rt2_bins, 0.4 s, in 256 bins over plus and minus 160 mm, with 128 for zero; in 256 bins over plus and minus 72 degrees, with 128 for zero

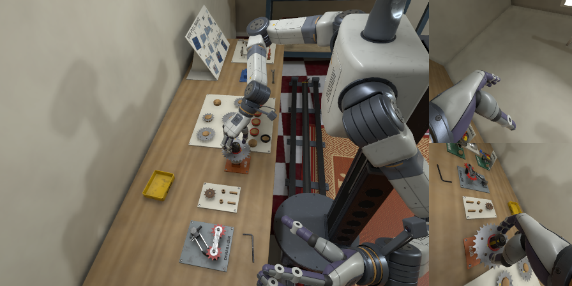R 418 43 113, 4 1 -100, 68 73 3, 57, tips 15 9 124, 24 81 126, 6 81 125, -10 41 65, -22 40 59. L 257 538 448, 95 -30 14, -24 -91 -35, 96, tips 15 12 123, 21 -106 124, 4 -106 125, -13 -107 122, -28 -104 102. Base. Camera 287 715 890, 21 -64 -74, -97 -21 -9

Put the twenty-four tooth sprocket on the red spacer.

0 128 128 142 128 128 128 111 128 131 128 128 128 128 128 128 128 128 128 128 129 127 129 128 128 128 128 128 128 0 128 128 128 128 128 128 128 128 128 128 128 128 128 128 128 128 128 128
